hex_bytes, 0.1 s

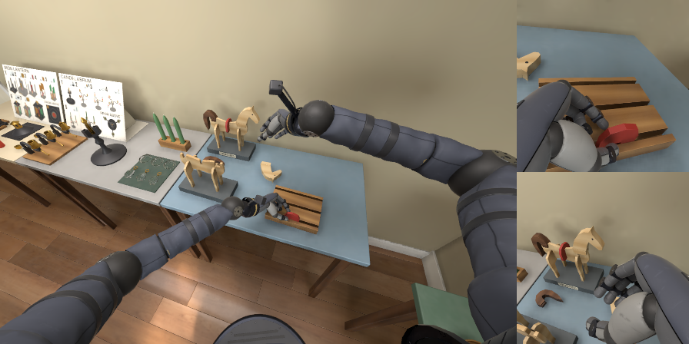R 14 365 491, -63 76 17, 28 1 96, 25, tips 15 27 125, 21 67 125, 4 66 125, -12 67 122, -28 69 109. L 103 638 373, 72 65 -25, -33 0 -95, 10, tips 15 -29 124, 15 -64 125, 6 -44 74, -10 -40 66, -22 -39 60. Base. Camera 690, 0 74 67, 100 0 0

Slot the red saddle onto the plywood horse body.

800800800800800800BEB800800800800800800800800800800800800800800800800800800800800800F388017E980080E816801800800800800800800800800800800800800
